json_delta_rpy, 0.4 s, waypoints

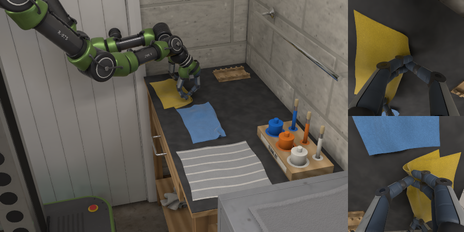R 635 81 828, 0 0 -100, -100 4 0, 0, tips 0 7 140, 12 19 144, -12 17 145. L 622 245 828, -2 0 -100, 94 34 -2, 0, tips 0 7 141, 12 5 144, -12 -1 141. Base. Camera 279 -1359 1649, 16 83 -53, 97 -22 -5

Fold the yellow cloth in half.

{"right": {"position": {"x": 9.7, "y": 0.4, "z": -0.5}, "rotation": {"roll": 0.1, "pitch": -0.2, "yaw": 0.0}, "thumb": {"thumb_x": 0.0, "thumb_y": 16.0, "thumb_z": -11.2}, "index": {"index_x": 0.0, "index_y": -13.8, "index_z": -5.1}, "middle": {"middle_x": 0.0, "middle_y": -18.8, "middle_z": -7.2}}, "left": {"position": {"x": 10.0, "y": 0.4, "z": -0.9}, "rotation": {"roll": 0.0, "pitch": -0.2, "yaw": 0.0}, "thumb": {"thumb_x": 0.0, "thumb_y": -16.5, "thumb_z": -9.5}, "index": {"index_x": 0.0, "index_y": 15.6, "index_z": -9.6}, "middle": {"middle_x": 0.0, "middle_y": 7.0, "middle_z": -4.0}}, "base": {"forward": -0.1, "left": 0.0, "turn_left": 0.0}}
